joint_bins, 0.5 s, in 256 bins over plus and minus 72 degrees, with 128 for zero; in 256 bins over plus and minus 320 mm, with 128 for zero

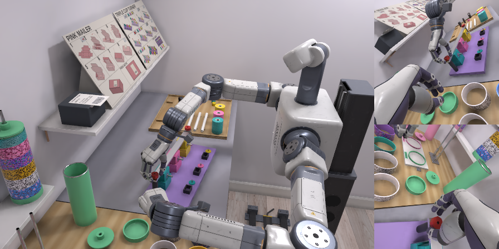R joints 95 -2 -93 74 78 -54 31, 560 205 126, 1 2 -100, 63 78 2, 33, tips 15 22 124, 24 70 126, 6 70 125, -10 40 66, -22 39 59. L joints 35 87 -29 90 137 -68 -66, 489 425 172, 17 -29 -94, -47 81 -34, 5, tips 15 -37 124, 24 -57 125, 6 -56 126, -10 -40 66, -22 -39 60. Torso joints 578. Base. Camera 290 1060 861, 15 -85 -50, -98 -18 1

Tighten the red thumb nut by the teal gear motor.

128 129 128 128 128 128 127 86 128 128 128 128 128 128 128 128 128 128 128 128 128 128 128 128 128 128 128 129 128 128 12 128 128 128 128 128 128 128 128 128 128 128 128 128 128 128 128 128 128 128
